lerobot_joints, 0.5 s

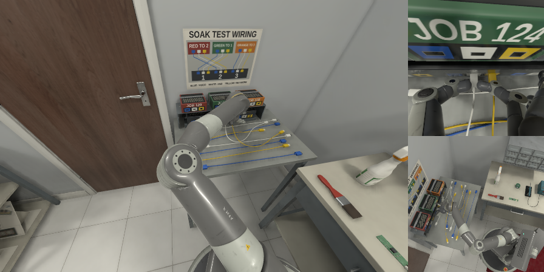R joints -71 60 -89 93 71 70 17, 762 277 50, 59 22 -77, 40 -91 4, 9, tips 0 -21 158, 30 126 155, 0 12 160, -30 124 158. Torso joints 500. Base. Head 17 41. Camera 35 206 558, 71 20 -67, 28 -96 1
{"j1.pos": -71.0, "j2.pos": 59.7, "j3.pos": -89.4, "j4.pos": 92.5, "j5.pos": 70.7, "j6.pos": 70.4, "j7.pos": 16.6, "grip.pos": 6, "thumb_x.pos": 0.0, "thumb_y.pos": -21.0, "thumb_z.pos": 157.9, "index_x.pos": 30.3, "index_y.pos": 126.1, "index_z.pos": 154.9, "middle_x.pos": 0.0, "middle_y.pos": 11.5, "middle_z.pos": 160.3, "ring_x.pos": -30.3, "ring_y.pos": 123.8, "ring_z.pos": 157.9, "t1.pos": 500.2, "forward.pos": 0.0, "left.pos": 0.0, "turn_left.pos": 0.0, "pan.pos": 16.5, "tilt.pos": 41.3}

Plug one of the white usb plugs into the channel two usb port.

{"j1.pos": -71.0, "j2.pos": 59.6, "j3.pos": -89.4, "j4.pos": 92.6, "j5.pos": 70.6, "j6.pos": 70.5, "j7.pos": 17.2, "grip.pos": 11, "thumb_x.pos": 0.0, "thumb_y.pos": -25.6, "thumb_z.pos": 157.9, "index_x.pos": 30.3, "index_y.pos": 127.6, "index_z.pos": 153.5, "middle_x.pos": 0.0, "middle_y.pos": 15.3, "middle_z.pos": 160.5, "ring_x.pos": -30.3, "ring_y.pos": 124.8, "ring_z.pos": 157.4, "t1.pos": 500.1, "forward.pos": 0.4, "left.pos": 0.0, "turn_left.pos": 0.0, "pan.pos": 16.5, "tilt.pos": 41.3}
